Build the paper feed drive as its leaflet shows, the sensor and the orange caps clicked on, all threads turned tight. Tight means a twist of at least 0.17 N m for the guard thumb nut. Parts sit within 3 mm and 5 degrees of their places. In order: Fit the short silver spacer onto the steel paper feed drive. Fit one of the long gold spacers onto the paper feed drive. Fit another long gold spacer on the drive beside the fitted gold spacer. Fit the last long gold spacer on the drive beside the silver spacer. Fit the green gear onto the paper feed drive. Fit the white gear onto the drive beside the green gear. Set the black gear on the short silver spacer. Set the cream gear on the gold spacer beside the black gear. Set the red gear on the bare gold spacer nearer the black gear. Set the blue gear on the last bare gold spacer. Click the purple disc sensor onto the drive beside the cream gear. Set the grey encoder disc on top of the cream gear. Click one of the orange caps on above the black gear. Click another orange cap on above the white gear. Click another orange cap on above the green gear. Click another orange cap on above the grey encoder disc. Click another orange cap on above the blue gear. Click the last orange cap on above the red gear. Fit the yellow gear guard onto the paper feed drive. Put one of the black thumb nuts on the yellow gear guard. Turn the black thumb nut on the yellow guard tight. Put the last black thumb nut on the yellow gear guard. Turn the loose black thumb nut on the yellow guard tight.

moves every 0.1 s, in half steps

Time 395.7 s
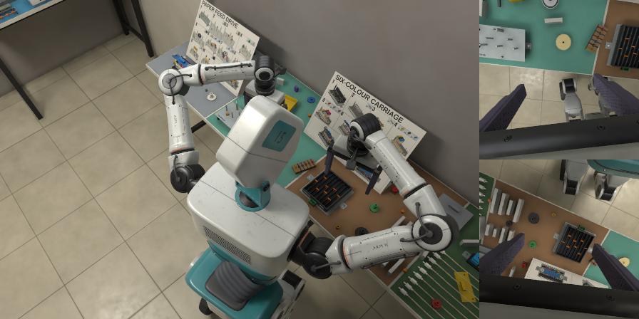C555 R570767410500600500418500558128e600713342 L507776479500600500582500443128e433722480

hold
B500500502
B500500508
B500500516
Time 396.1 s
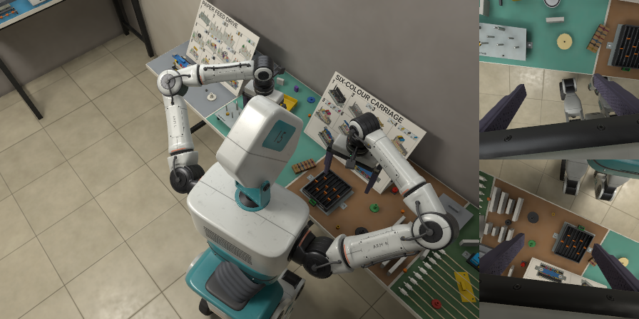C555 R569767411500600500417500556128e601713344 L506776479500600500583500444128e432722479

B500500524
L498500500 B500500532
B500500539
R498500502 B500500546
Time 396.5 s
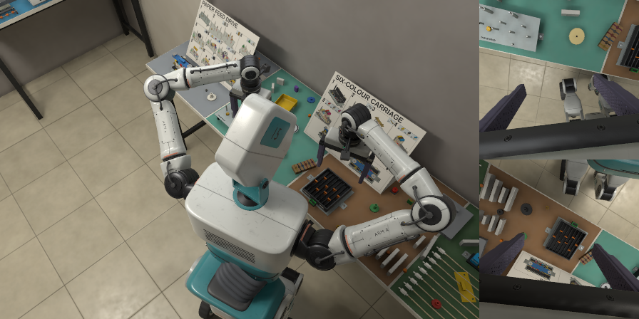C555 R565767418500600500413500549128e603713355 L496776480500600500588500452128e422722474

B500500552
L498500500 B500500558
B500500563
B500500568
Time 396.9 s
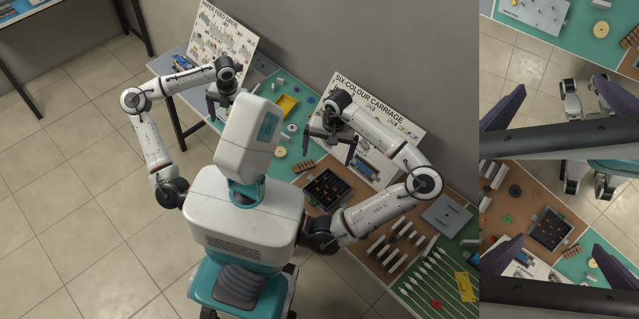C555 R554767434500600500405500530128e603713376 L473776480500600500595500470128e405722461

B500500572
B500500576
B500500578
B500500580
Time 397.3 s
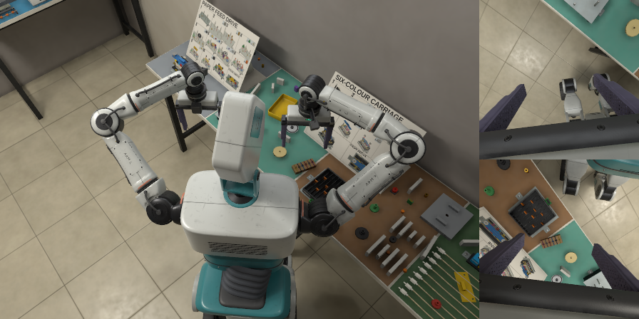C555 R537767448500600499400500507128e599713403 L448776474500600500600500494128e386722440

B500500581
B500500581
B500500581
B500500580
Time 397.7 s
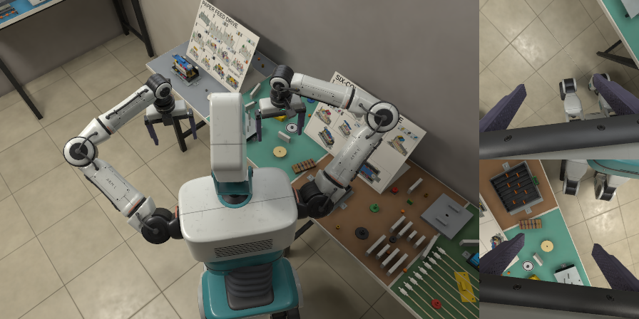C555 R516767459500600499402500482128e587713430 L423776462500600500598500519128e372722413

B500500578
B500500575
B500500571
B500500567
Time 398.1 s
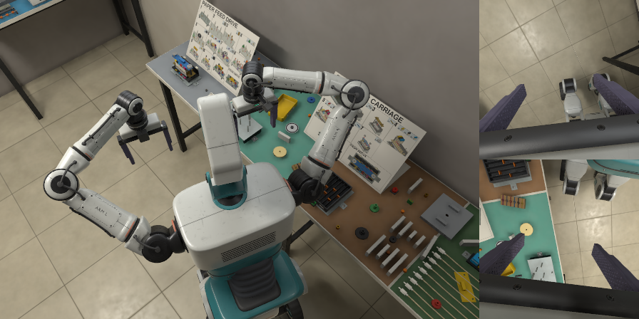C555 R495767463500600500408500460128e571713452 L404776445500600500591500540128e365722386

B500500562
B500500556
B500500550
B500500544
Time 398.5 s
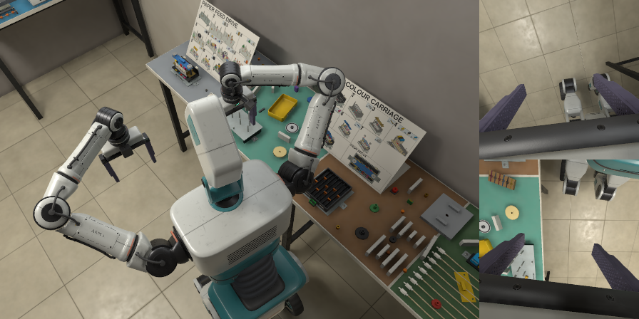C555 R480767464500600500416500445128e555713466 L393776431500600500583500555128e364722364

B500500537
B500500530
L500500502 B500500522
R502500500 B500500514
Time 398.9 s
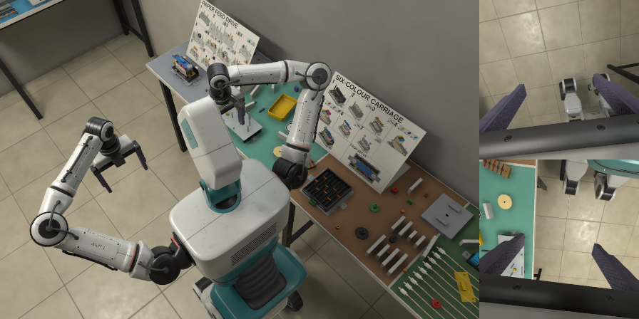C555 R472767463500600500421500438128e545713473 L388776423500600500578500562128e365722353

L502500502 B500500507
B505500502
B515500500
B528500499
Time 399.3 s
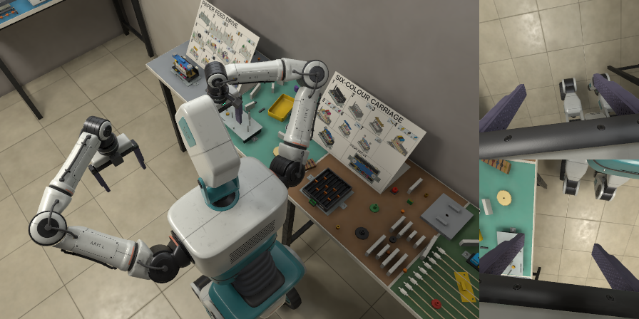C555 R469767466500600500422500438128e543713475 L386776425500600500578500563128e364722354

R497502505 B540500500
B549500500
B556500500
B561500500
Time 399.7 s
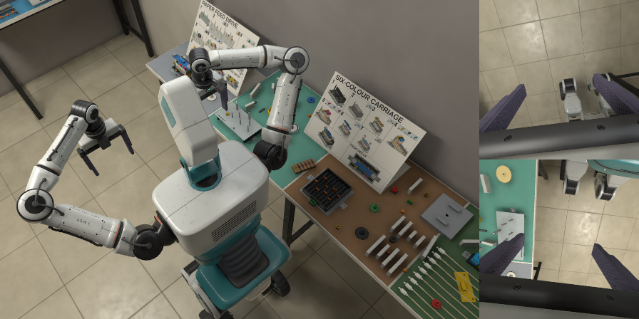C555 R455767484500600500422500438128e530713492 L371776443500600500578500563128e351722370

B562500501
B561500500
B557500500
B551500500
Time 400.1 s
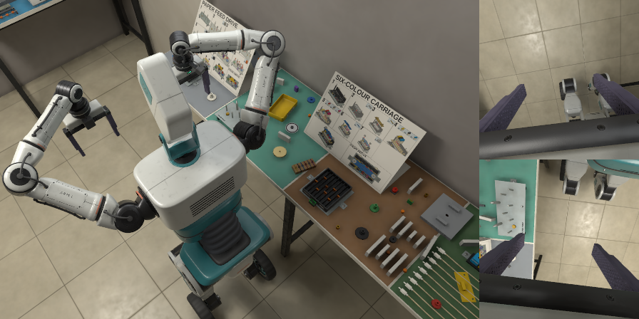C555 R438768505500600500422500438128e513713513 L354776464500600500578500563128e334722391

B542500500
B532500500
B520500500
hold
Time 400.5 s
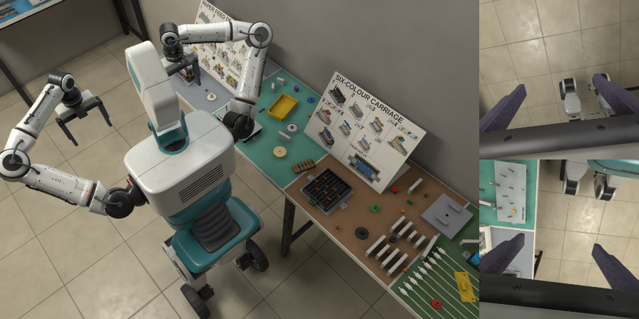C555 R430768515500600499422500438128e504713525 L346776474500600500578500563128e325722403

B500500495
L502498498 B499500486
B500500476
B500500467
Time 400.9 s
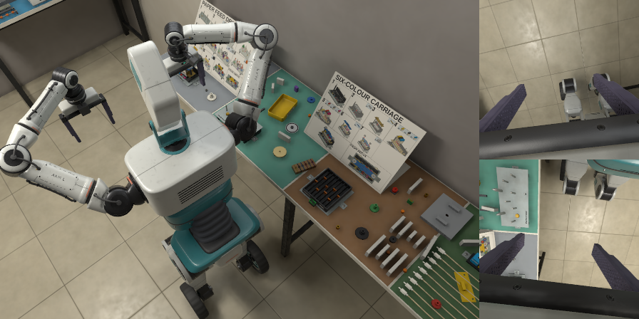C555 R434767514500600500419500441128e508713522 L349776477500600500580500559128e324722408

R502500500 B501500458
L502500500 B501500449
R502500502 B500500442
L502500502 B500500436
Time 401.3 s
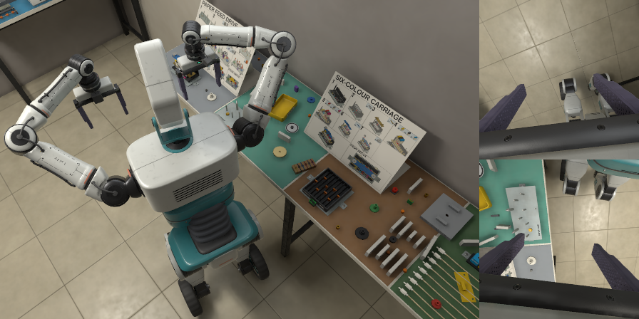C555 R451767515500600500410500456128e522714511 L360776493500600500590500544128e323722426

B500500430
B500500426
B500500423
B500500422
